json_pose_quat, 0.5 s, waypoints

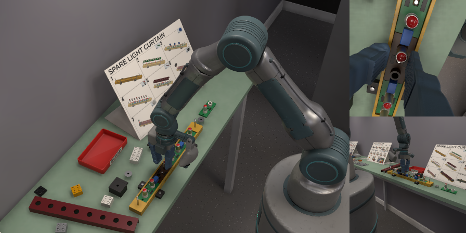R 509 27 55, 0 0 -100, -100 9 0, 26. Base. Camera 75 899 1276, 30 -64 -71, -91 -42 0
{"arm": {"position": [0.509, 0.027, 0.055], "rotation": [0.002, 0.675, -0.738, 0.000], "gripper": 0.026}, "base": [0.000, 0.000, 0.000]}

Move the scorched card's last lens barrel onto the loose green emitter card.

{"arm": {"position": [0.512, 0.027, 0.044], "rotation": [0.002, 0.675, -0.738, 0.001]}, "base": [-0.001, 0.000, 0.000]}
